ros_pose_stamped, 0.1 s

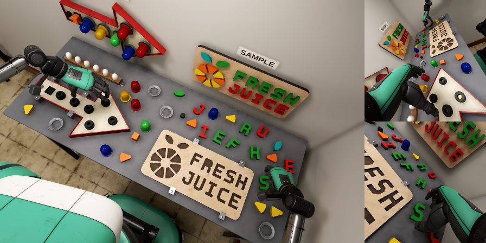R 477 -429 48, 1 1 -100, 95 33 1, 46, tips 15 5 125, 15 88 126, 6 44 75, -10 40 66, -22 39 60. L 429 301 179, 1 -1 -100, -37 93 -2, 96, tips 15 12 123, 21 -106 124, 4 -106 125, -13 -107 122, -28 -104 102. Base. Camera 158 -150 960, 39 12 -91, 43 -90 7
right_pose: {position: {x: 0.4766, y: -0.4291, z: 0.0482}, orientation: {x: 0.581, y: 0.814, z: 0.006, w: 0.001}}
right_gripper: {position: 0.0456}
right_thumb: {thumb_x: 0.0154, thumb_y: 0.0054, thumb_z: 0.1245}
right_index: {index_x: 0.0151, index_y: 0.0883, index_z: 0.1258}
right_middle: {middle_x: 0.0062, middle_y: 0.0438, middle_z: 0.0746}
right_ring: {ring_x: -0.0096, ring_y: 0.0400, ring_z: 0.0661}
right_little: {little_x: -0.0215, little_y: 0.0391, little_z: 0.0596}
left_pose: {position: {x: 0.4287, y: 0.3006, z: 0.1791}, orientation: {x: -0.186, y: 0.983, z: -0.008, w: 0.003}}
left_gripper: {position: 0.0960}
left_thumb: {thumb_x: 0.0151, thumb_y: 0.0120, thumb_z: 0.1231}
left_index: {index_x: 0.0211, index_y: -0.1057, index_z: 0.1242}
left_middle: {middle_x: 0.0040, middle_y: -0.1062, middle_z: 0.1253}
left_ring: {ring_x: -0.0125, ring_y: -0.1069, ring_z: 0.1216}
left_little: {little_x: -0.0281, little_y: -0.1044, little_z: 0.1022}
base: {forward: 0.0000, left: 0.0000, turn_left: 0.000}

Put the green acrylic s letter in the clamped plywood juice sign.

right_pose: {position: {x: 0.4773, y: -0.4292, z: 0.0447}, orientation: {x: 0.578, y: 0.816, z: 0.006, w: 0.001}}
right_thumb: {thumb_x: 0.0154, thumb_y: 0.0053, thumb_z: 0.1238}
right_index: {index_x: 0.0151, index_y: 0.0879, index_z: 0.1253}
right_middle: {middle_x: 0.0062, middle_y: 0.0438, middle_z: 0.0747}
right_ring: {ring_x: -0.0096, ring_y: 0.0403, ring_z: 0.0659}
right_little: {little_x: -0.0209, little_y: 0.0390, little_z: 0.0594}
left_pose: {position: {x: 0.4246, y: 0.3316, z: 0.1571}, orientation: {x: -0.117, y: 0.993, z: -0.004, w: 0.006}}
base: {forward: 0.0000, left: 0.0001, turn_left: 0.000}
